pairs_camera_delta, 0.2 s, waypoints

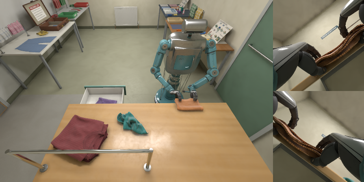R 433 101 1263, 17 90 -40, 5 -41 -91, 42, tips 15 19 124, 21 75 126, 4 75 126. L 580 100 1262, -16 90 -40, 6 41 91, 43, tips 15 -18 124, 21 -76 125, 4 -76 125. Base. Camera 1793, -1 -70 -72

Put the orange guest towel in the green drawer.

R: position x=+1 y=-6 z=+2 rotation rx=+0.0 ry=+0.0 rz=+0.7 grip=+3 thumb thumb_x=+0 thumb_y=-3 thumb_z=+0 index index_x=+0 index_y=+3 index_z=+0 middle middle_x=+0 middle_y=+2 middle_z=+0 | L: position x=+0 y=-6 z=+2 rotation rx=+0.0 ry=+0.0 rz=+0.1 grip=+4 thumb thumb_x=+0 thumb_y=+1 thumb_z=+0 index index_x=+0 index_y=-2 index_z=+0 middle middle_x=+0 middle_y=-2 middle_z=+0 | base forward=+0 left=+0 turn_left=+0.0
